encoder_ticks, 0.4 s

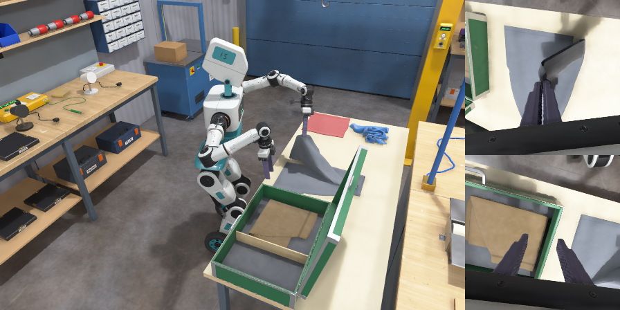R joints 85 91 -59 110 -85 107 -149, 359 -475 219, 14 -3 -99, 19 98 0, 56. L joints 113 -2 -104 52 -51 76 -127, 538 -104 236, 1 -35 -94, -3 94 -35, 4. Torso joints 316. Base. Camera 449 -1894 1319, -16 81 -57, 99 17 -4
3013,3081,1376,3304,1083,3267,357,56,3331,2023,860,2639,1470,2918,597,4,316,0,0,2048

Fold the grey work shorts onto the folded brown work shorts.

3012,3068,1378,3300,1080,3269,358,56,3327,2038,858,2631,1466,2923,593,6,316,-9,0,2037
